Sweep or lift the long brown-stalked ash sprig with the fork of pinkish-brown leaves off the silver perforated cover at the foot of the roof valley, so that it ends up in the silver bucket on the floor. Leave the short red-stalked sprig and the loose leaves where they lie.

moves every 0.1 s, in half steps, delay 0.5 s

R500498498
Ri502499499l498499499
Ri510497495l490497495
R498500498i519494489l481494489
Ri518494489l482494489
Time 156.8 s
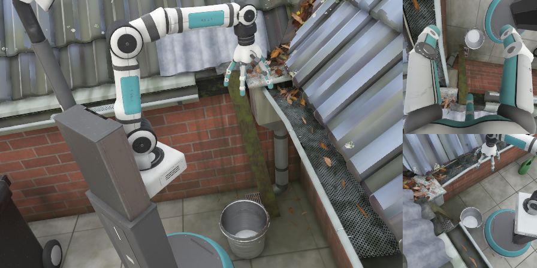C535 R525642530500600500426500567158t500410647i585472647m553573647r447573647l415472647e430573494

Ri516495489l484495489
Ri512496491l488496491
hold
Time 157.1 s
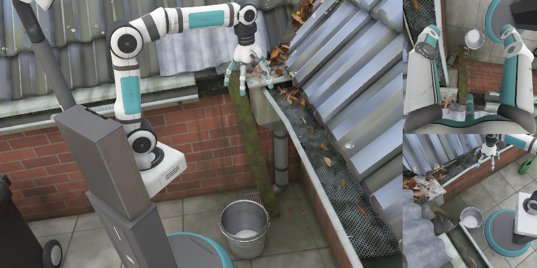C535 R525642530500600500426500567158t500410647i591470644m553573647r447573647l409470644e430573494

hold
R500498500
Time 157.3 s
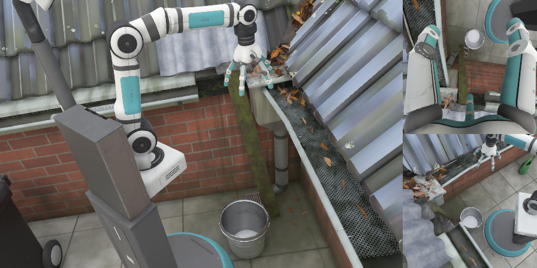C535 R525642530500600500426500567158t500410647i603466637m553573647r447573647l397466637e430573494

R502500506500506500500t500504500m498497500r502497500
R503504514502514502500t500507500m496494500r504494500
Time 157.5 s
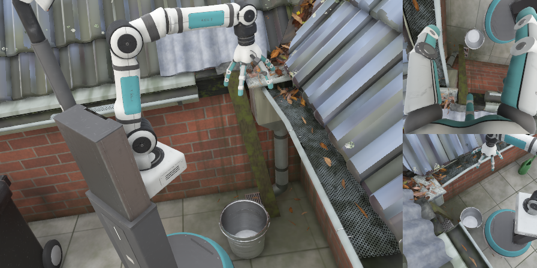C535 R525642530500600500426500567158t500410647i610464632m553573647r447573647l390464632e430573494

R505510526502522502500t500510500m494492500r506492500
R508514534504530502500t500510500m494492500r506492500
R510514539504536502500t500509500m494492500r506492500
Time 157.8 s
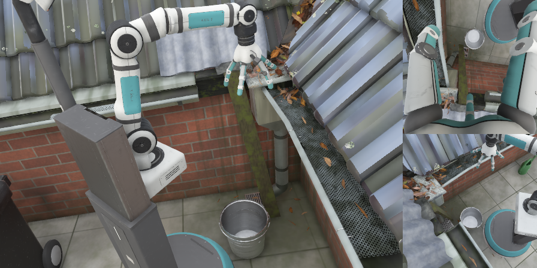C535 R525642530500600500426500567158t500410647i612463630m553573647r447573647l388463630e430573494

R512514541504538504500t500506500m494492500r506492500
R512514543504538504500t500505500m494491500r506491500
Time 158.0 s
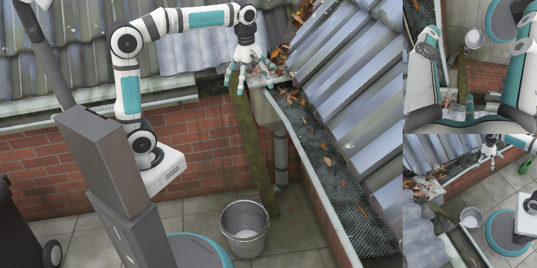C535 R526643531500600500428500569158t500413647i612464630m551571647r449571647l388464630e431574494

R512516543504538502500t500505500m494491500r506491500
R510516541504538502500t500507500m494491500r506491500
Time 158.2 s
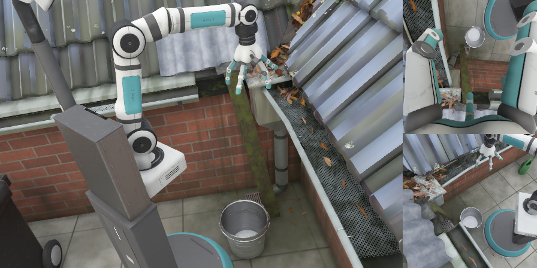C535 R526644534499600501435499576145t500419647i612464630m547565647r453565647l388464630e433574496

R510516541504538502500t500508500m493491500r507491500
R510516541504538504500t500508500m493491500r507491500
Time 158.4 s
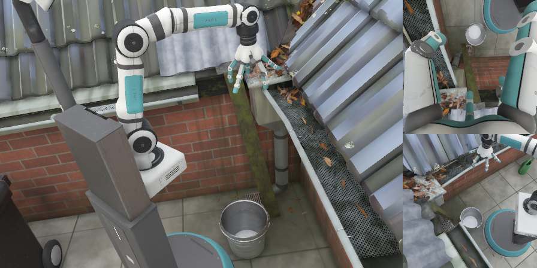C535 R527646539498600502446497584133t500425647i612464630m544560647r456560647l388464630e436575497

R510516543504538504500t500508500m493491500r507491500
R510516543504538502500t500508500m493491500r507491500
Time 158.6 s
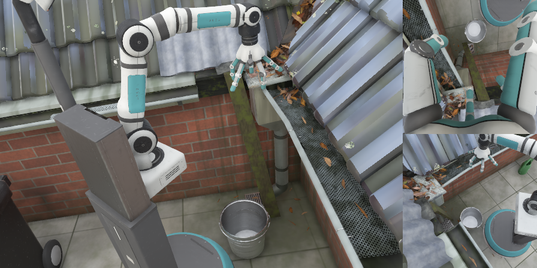C535 R529648545497600504462495592120t500429647i612464630m539554647r461554647l388464630e439576499

R510516541504538502500t500508500m493491497r507491497
R510516541506538502500t500508500m493490493r507490493
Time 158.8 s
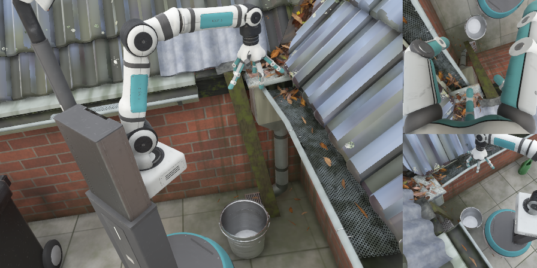C535 R530649548497600505472494596111t500433647i612464630m536550647r464550647l388464630e441577501

R510518541506538504500t500509500m493491489r507491489
R510518541504538504500t500510499m494491489r506491489
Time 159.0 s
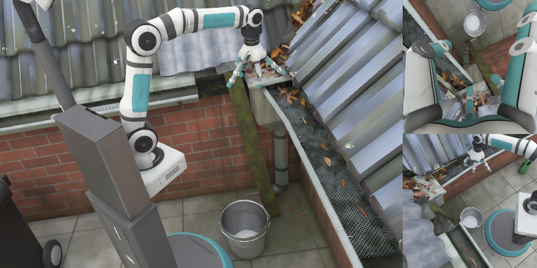C535 R531651553496600507486493599098t500438647i612464630m532544647r468544647l388464630e444578503

R510518543504538502500t500511494m494492492r506492492
R510518543504538502500t500511490m494492496r506492496
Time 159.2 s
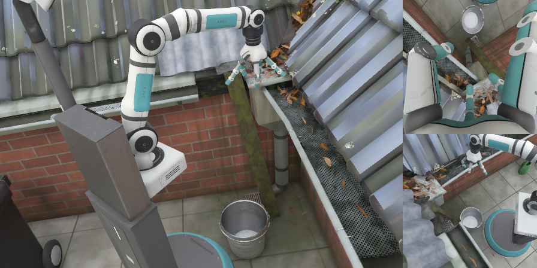C535 R532653558496600508500492600086t500443647i612464630m528539647r472539647l388464630e446579505

R510520541504538502500t500511488m494492499r506492499
R510520541504538504500t500510492m494491500r506491500
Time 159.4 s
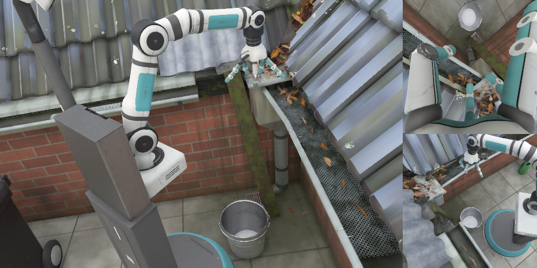C535 R534656564496599511518490598068t500449647i612464630m522530640r478530640l388464630e448580507

R510520541504538504500t500510496m497496500r503496500
R510520541504538502500t500508498m497496499r503496499
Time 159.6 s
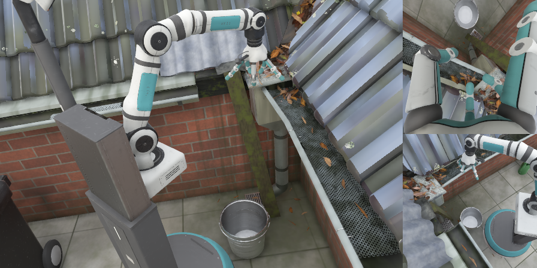C535 R535658569497599513532489594055t500457645i612464630m518525634r482525634l388464630e450581509

R510522541504538502500t500507499m499498500r501498500
R510522543504538502500t500505500
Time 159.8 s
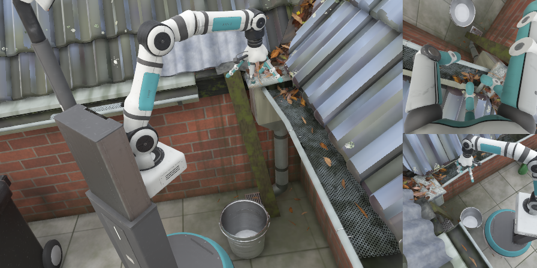C535 R536660573498599514545488588042t500464637i612464630m515521633r485521633l388464630e452582511

R510522543504538502500t500506500
R510524543506536502500t500501500i501500499
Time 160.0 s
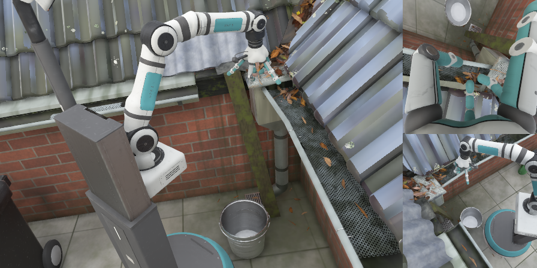C535 R538662578498599515558488581031t500471634i612464630m512516633r488516633l388464630e454584513

R510522541506538504500t500502498i500501500m498498498r502498498l500501500
R510524541504538504500t500502500i501500499m500500499r500500499l499500499
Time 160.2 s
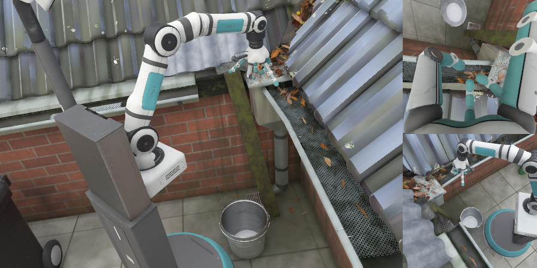C535 R538664582499599516566488574027t500474633i612464630m511516633r489516633l388464630e456586515

R510522541504538502500t500502499m499499499r501499499
R510522543504538502500t500503499i501499499m499498499r501498499l500499500
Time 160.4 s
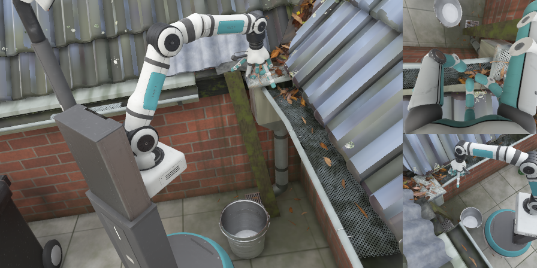C535 R540667587501598517576488564023t500478633i612464630m511515633r489515633l388464630e458588518

R510522541504538502500t500501501i503499497m500501501r500501501l497499497
R510524541504536502500i503499497m501501501l497499497
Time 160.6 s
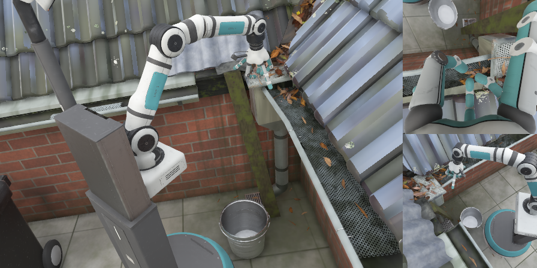C535 R541670591502598519584488552022t500479633i612464630m511515633r489515633l388464630e459589520

R510522537504534502500
R507516528504528502500
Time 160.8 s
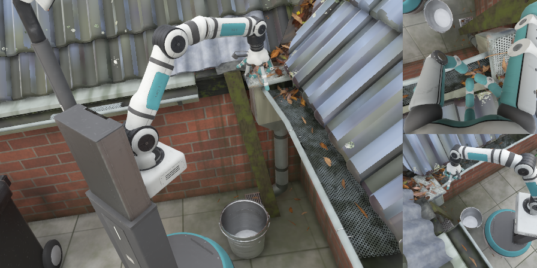C535 R542673596503598519591489540020t500481632i610465632m510514632r490514632l390464632e461592523

R503510520502520502500
R501502510502510500500
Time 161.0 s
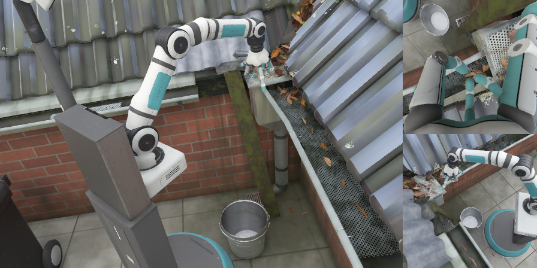C535 R543676602505598520597490522017t500482632i611464631m510513632r490513632l390464631e463594526

hold
R500498496
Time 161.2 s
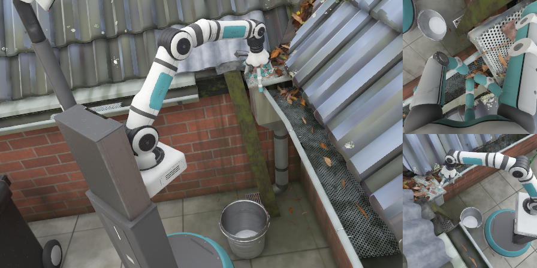C535 R545678606507598520599491510019t500482633i611464631m510514632r490514633l389464631e464597529

hold
hold
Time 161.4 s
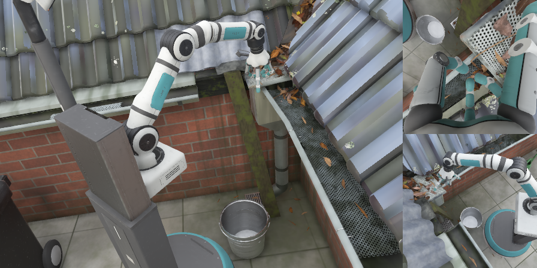C535 R545680608508598521600492503020t500482633i611464631m511514632r490515633l389464631e465598530

hold
R498496496
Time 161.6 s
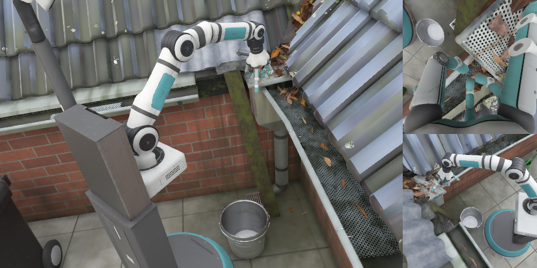C535 R545680610508597521600492500020t500482633i611464631m511514632r490515633l389464631e465598530

hold
hold
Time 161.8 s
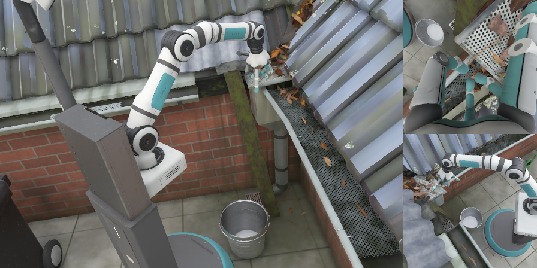C535 R545680609508597521600491500020t500482633i611464631m511514632r490515633l389464631e465598530

R500498496
hold
hold
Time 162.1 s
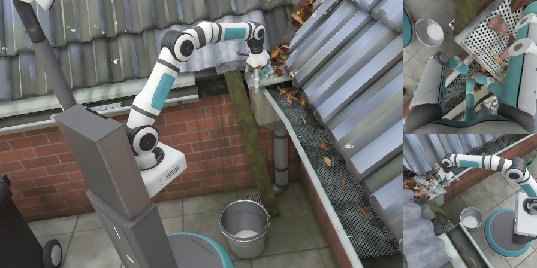C535 R545680609508597521600491500020t500482633i611464631m511514632r490515633l389464631e465598530

R500500506
R499504516500502500500
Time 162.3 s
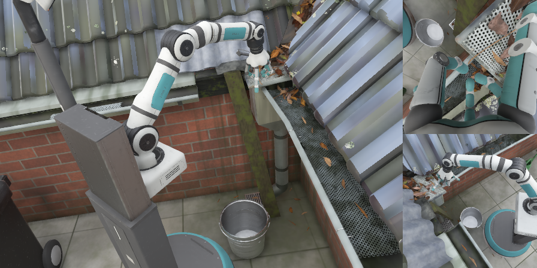C535 R545680609508597521600491500020t500482633i611464631m511514632r490515633l389464631e465598530

R499510528
R500512536500504500500
R500516546500504500500
R499522548500504500500
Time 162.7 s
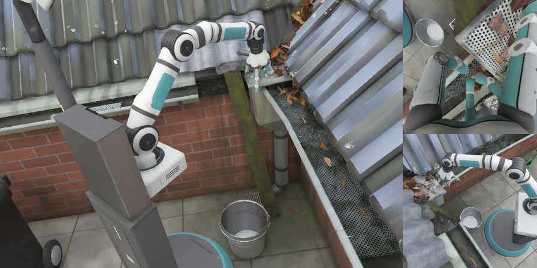C535 R545680609508597521600491500020t500482633i611464631m511514632r490515633l389464631e465598530

R500530536
R501534522
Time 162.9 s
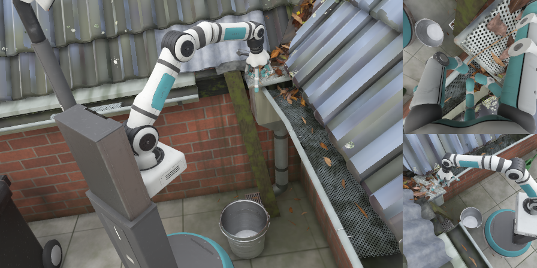C535 R545681612508597521600492500020t500482633i611464631m511514632r490515633l389464631e466600532

R500528508
R498520500
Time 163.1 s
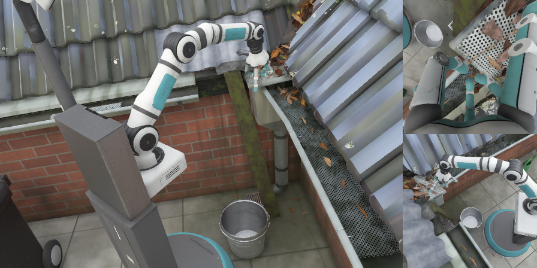C535 R545683617509598520600492498020t500482633i611464631m511514632r490515633l389464631e467604536

hold
hold
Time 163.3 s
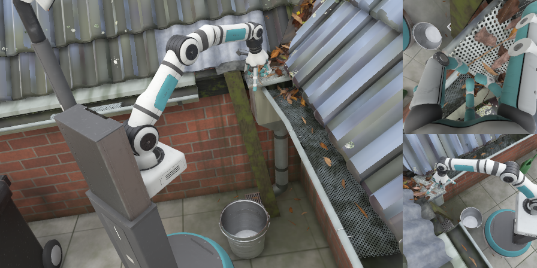C535 R545686622509598520600492497020t500482633i611464631m511514632r490515633l389464631e468608539

R500498498500502500500
hold
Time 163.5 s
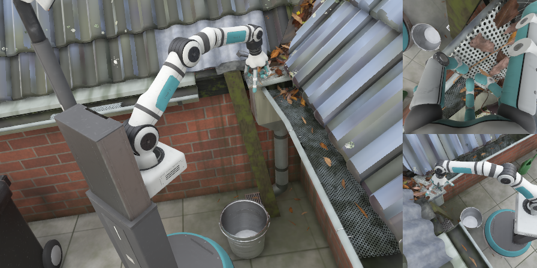C535 R546690624509598520600492497020t500482633i611464631m511514632r490515633l389464631e469610540

hold
Rt500502500i502499498m499499500r501498500
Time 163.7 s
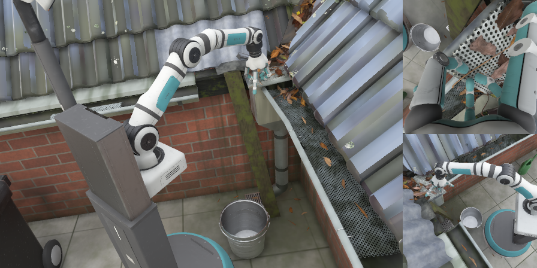C535 R545691623509598520600492497020t500482633i611464631m511514632r490515633l389464631e469610540

Rt500506500m497496500r503496500
Rr503496500
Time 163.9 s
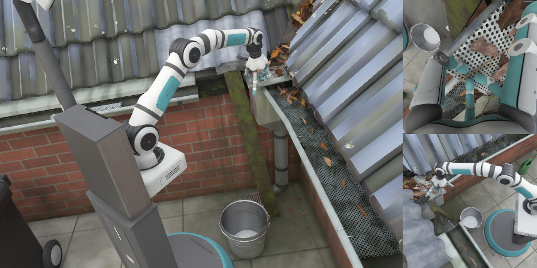C535 R545691623509598520600492497020t500482633i611464631m511514632r490515633l389464631e469610540

Rt500506500m497496500r503496500
Rt500506500m497496500r503495500
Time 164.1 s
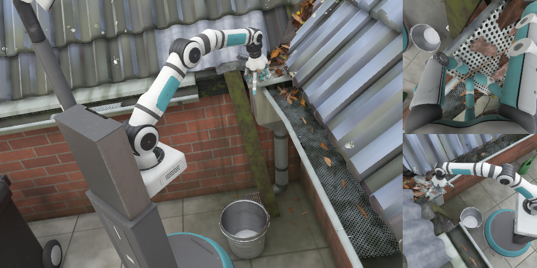C535 R545691624509598520600492496019t500482633i611464631m510514632r490514633l389464631e469610540

Rt500506500m497496500r503495500
Rt500506500m497496500r503495500
Rt500504499m496495500r505494501
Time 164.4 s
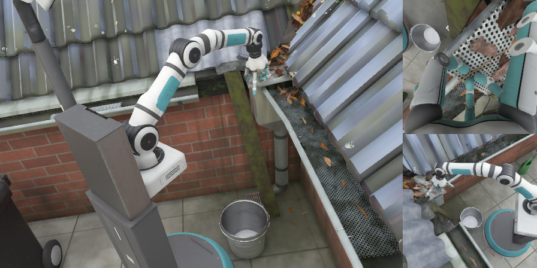C535 R545691624509598520600492496012t500487633i612463630m509512633r492512633l389464631e469610540

Rt500502497m498498497r502498497l499500499
Rt500503495i497501503m497497495r503498495l502500501
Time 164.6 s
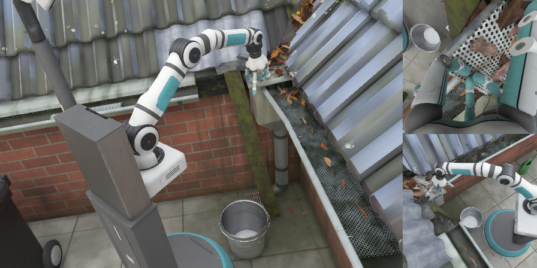C535 R545691624509598520600492496006t500490633i613463629m507510633r493510633l389464631e469610540

R500498498i494502505l505501504
R500488496t500505497i492503507m496496497r504497497l505502504
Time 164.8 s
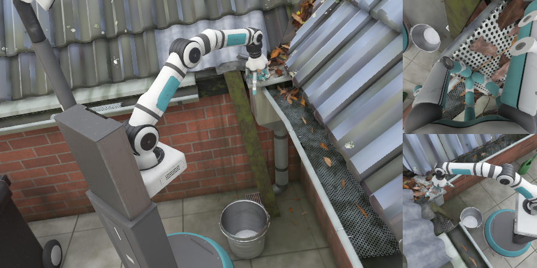C535 R545691624509598520600492496002t500493634i613463629m507508634r494507634l389464631e469610540

R500478496m496496497l503501502
R498468494502500500500i494502505l501501501
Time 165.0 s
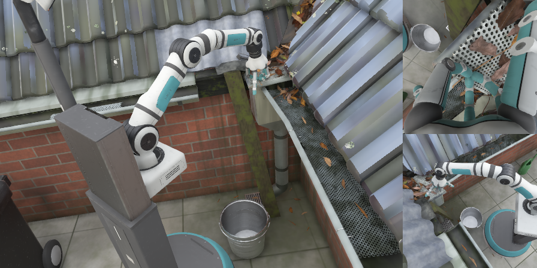C535 R545691623509598520600492496000t500493634i613463629m507507635r494506636l389464631e469610540

R499460490504500500500i495502504
R499450480506500500500i497501502
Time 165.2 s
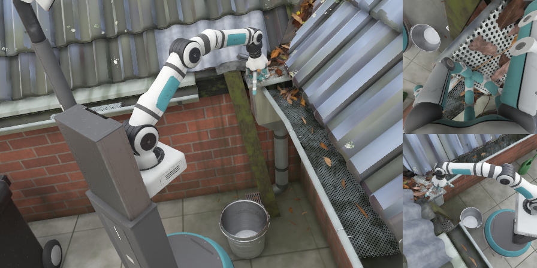C535 R545691624509598520600492496001t500493633i611464631m507508634r494506633l392465633e469610540

R499444474510500499500i499500500l499499499
R499446472510500499500i499500500
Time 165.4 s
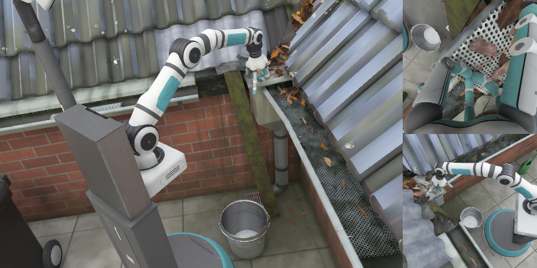C535 R545690623509598520600492496001t500493633i606466635m507508634r494506633l397467638e469609540

R497452472510500501500i497501502
R499464478508500500500i495502503
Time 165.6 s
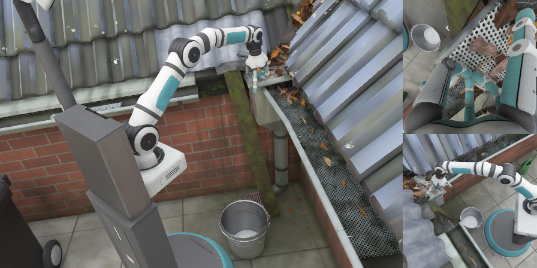C535 R545686623509597521600492496001t500494633i604467637m507508634r494506634l400467640e468607539

R499474484506500500500
R499486490
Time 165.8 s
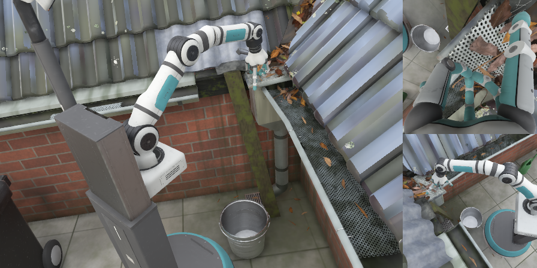C535 R545681621509597523600492496001t500494633i601467639m507508634r494506634l399467639e466603535

Ri497501502
hold
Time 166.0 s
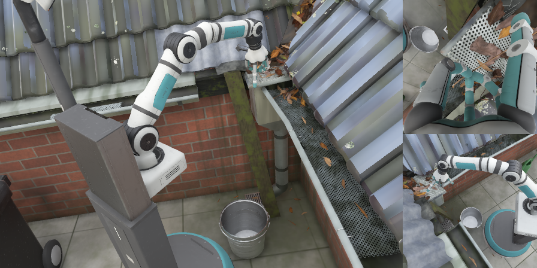C535 R545674618509596528600492495001t500494633i600468639m507508634r494506634l400467640e465599532

R500498498
R500498496i499500500
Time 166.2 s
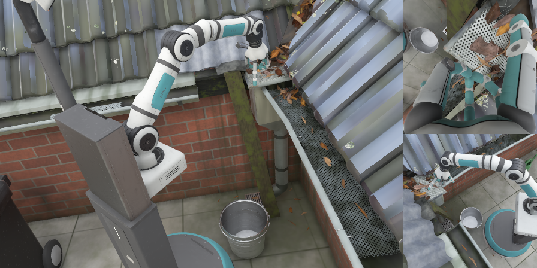C535 R545672616509595530600492495001t500494633i597469641m507508634r494506634l401467640e464597530

R495498484498498500500
R490496465496494502500
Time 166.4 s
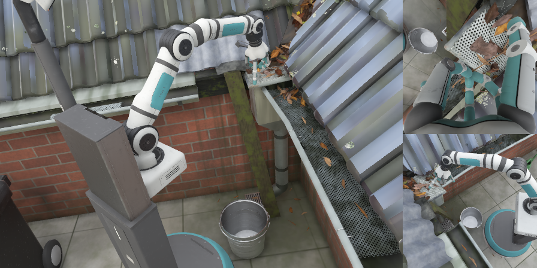C535 R545671616509595531600492495001t500494633i596469642m507508634r494506634l401467640e463597530

R481494441494492502500
R476494421494490504500
